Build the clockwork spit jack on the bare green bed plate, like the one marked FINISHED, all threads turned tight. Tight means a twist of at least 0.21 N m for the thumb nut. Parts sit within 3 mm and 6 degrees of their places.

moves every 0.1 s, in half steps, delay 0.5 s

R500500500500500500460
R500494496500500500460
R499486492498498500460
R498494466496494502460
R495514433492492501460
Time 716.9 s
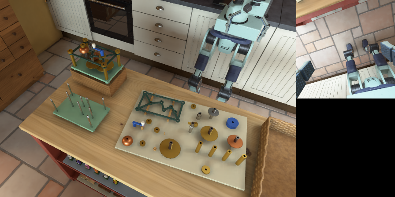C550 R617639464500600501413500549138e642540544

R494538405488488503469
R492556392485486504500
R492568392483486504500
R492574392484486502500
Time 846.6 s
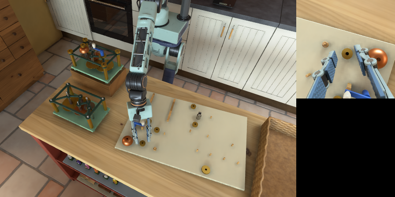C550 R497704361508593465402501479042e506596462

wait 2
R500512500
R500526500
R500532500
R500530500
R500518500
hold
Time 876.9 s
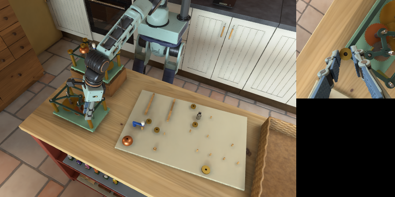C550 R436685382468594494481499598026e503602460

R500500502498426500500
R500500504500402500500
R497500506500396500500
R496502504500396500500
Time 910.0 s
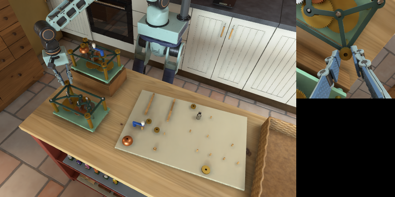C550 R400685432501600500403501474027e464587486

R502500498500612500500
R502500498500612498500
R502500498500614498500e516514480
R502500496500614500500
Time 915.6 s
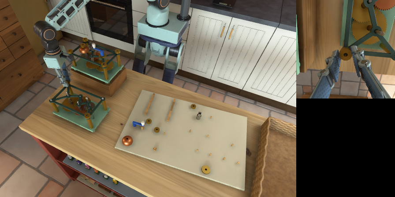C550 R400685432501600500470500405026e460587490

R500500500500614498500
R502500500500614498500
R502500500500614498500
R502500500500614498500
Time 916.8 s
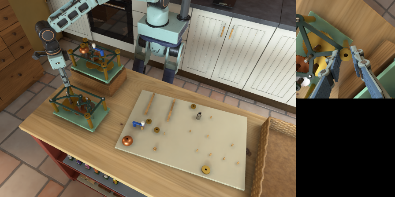C550 R400686432500600500468500595025e469589480

R507500495500612498500
R505500494500612498500
R505500494500616498500
R505500494500606500500
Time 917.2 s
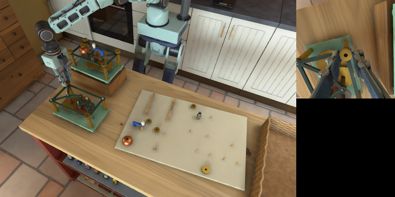C550 R400686432501600500561499579025e473593476

R505500494500564500500
hold
R503500494500504500500
hold
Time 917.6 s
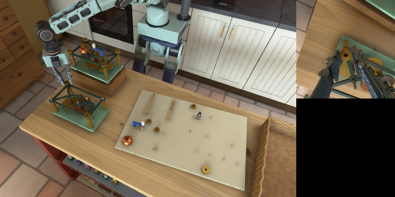C550 R400686432501600500600499504025e475595474

hold
R503500494498490500513
R503500494498476500500
R503500494500440500500e498498502
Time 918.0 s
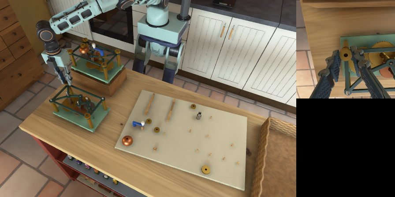C550 R400686432501600500597499475025e476595473

R500500502500404500500
R500502504500388500500
R498500502500388500500
R500498498500388500500
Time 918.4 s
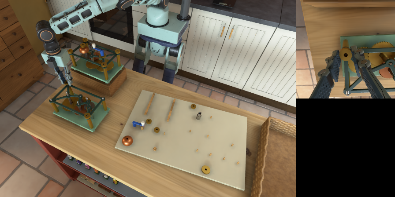C550 R401686431501600499598499482033e476595473

R500500500500390500500
R500500502498388500500e491492511
R498500502498388500500
R500500500500386500500
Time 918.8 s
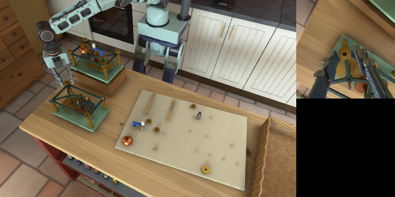C550 R401686432501600500588499548038e474594474

R500500500500388500500
R500500500500388500500
R500500500500388500500
R500500500498388500500
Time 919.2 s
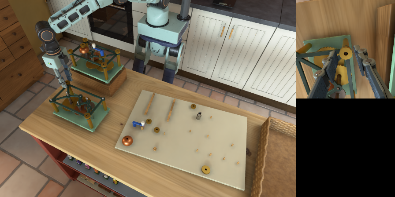C550 R400686432501600500510500600038e471591478

R500500502498388500500
R500500502500388502500
R500500500500386502500
R500498498500386500500
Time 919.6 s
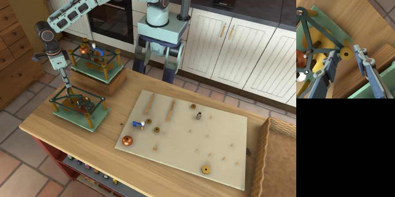C550 R400686432501600500439501580038e469590480

R498500500500388500500
R498500500500388500500e489498511
R500500500500388500500
R500502500500388500500
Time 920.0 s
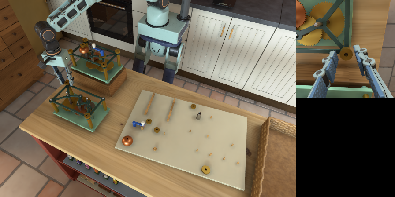C550 R401686432501600500400501495038e465588485

R500502502500388500500
R500500500500390500500
R500498500498396500500
R500500500498434500500
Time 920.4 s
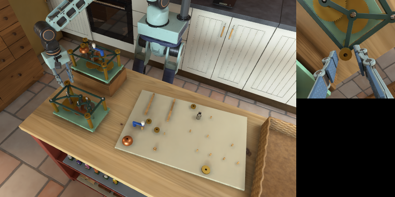C550 R400686431501600500439501421038e462587488

hold
hold
hold
R500500500500502500477
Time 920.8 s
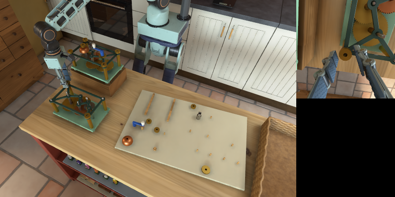C550 R400686432501600500517500401038e458587492

R500500500500512500500
R500500500500550500500
R500500498500588500500
R500500498500608500500
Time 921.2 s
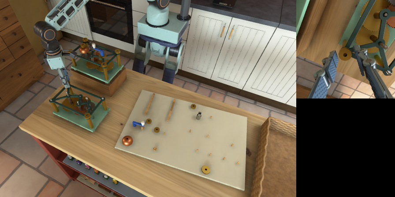C550 R400686432501600499527499404038e458587492

R502500498500612500500
R502500498500614498500
R502500498500614498500
R502500498502614498500e522508478
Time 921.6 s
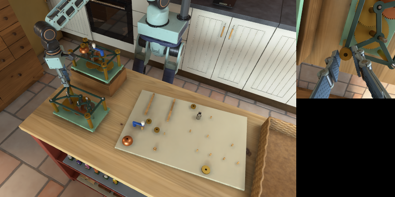C550 R400686432501600500501499400027e458587492

R502500498502614498500
R502500498502614498500
R502500498500612498500
R502500498500614498500
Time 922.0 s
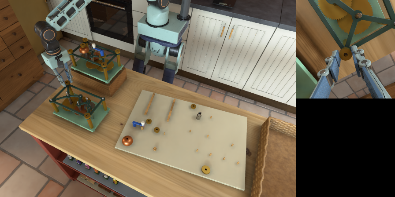C550 R400686432501600499418500443027e462587488

R502500498500612498500
R502500498500614498500
R502500498500614498500
R502500498500614500500
